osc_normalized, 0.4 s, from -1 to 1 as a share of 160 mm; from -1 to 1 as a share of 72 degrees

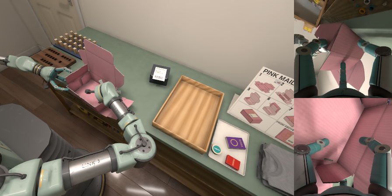R 544 -77 38, 43 49 -76, 88 -4 47, 93, tips 0 -47 145, 47 27 147, -53 33 146. L 474 127 65, 34 -86 -38, 37 50 -78, 87, tips 0 50 147, 46 -26 147, -44 -25 147. Base. Camera 198 -498 680, 54 25 -80, 50 -87 7

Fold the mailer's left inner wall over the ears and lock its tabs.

[0.000, 0.000, 0.000, 0.000, 0.000, 0.000, -0.35, 0.000, 0.000, 0.000, 0.000, 0.000, 0.000, 0.000, 0.000, 0.000, 0.031, -0.101, 0.044, 0.118, -0.149, -0.314, -0.19, 0.000, 0.000, 0.000, -0.009, 0.006, 0.000, 0.000, 0.000, 0.000, 0.000, 0.000, 0.000]
